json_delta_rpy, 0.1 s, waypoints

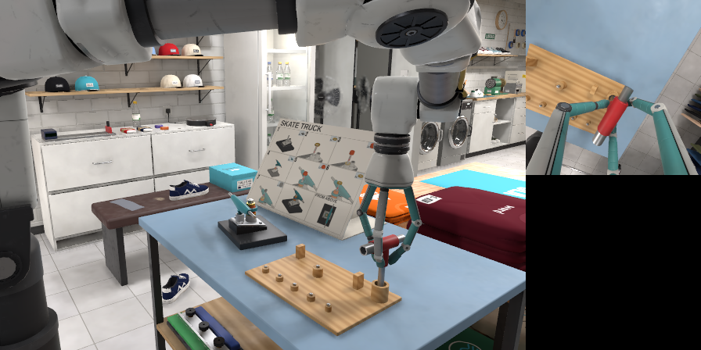R 591 -223 91, 0 -1 -100, -2 -100 1, 15, tips 0 -14 199, 12 5 199, -12 6 198. Base. Camera 28 -695 437, 52 82 -25, 84 -54 0

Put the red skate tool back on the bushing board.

{"arm": {"position": {"x": 0.0, "y": 0.0, "z": 0.1}, "rotation": {"roll": 0.1, "pitch": 0.2, "yaw": 0.0}, "grip": 0.00, "thumb": {"thumb_x": 0.0, "thumb_y": 15.1, "thumb_z": -5.0}, "index": {"index_x": -15.3, "index_y": -11.7, "index_z": -7.0}, "middle": {"middle_x": 15.9, "middle_y": -12.4, "middle_z": -7.7}}}
